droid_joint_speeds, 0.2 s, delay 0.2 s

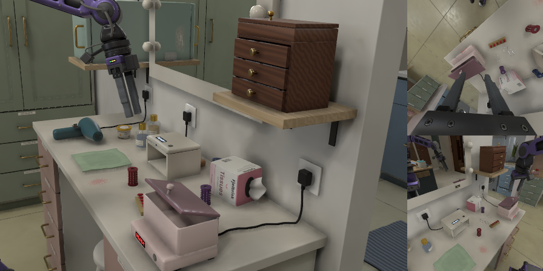R joints -53 21 -11 86 -6 59 18, 450 371 320, 30 6 -95, -46 88 -9, 45. Torso joints 91. Camera 1233 -294 594, -61 73 -31, 76 65 4

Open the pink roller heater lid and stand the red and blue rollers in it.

[0.32, 0.33, 0.06, -0.05, 0.06, -0.49, -0.49, 0.44, 0.000]
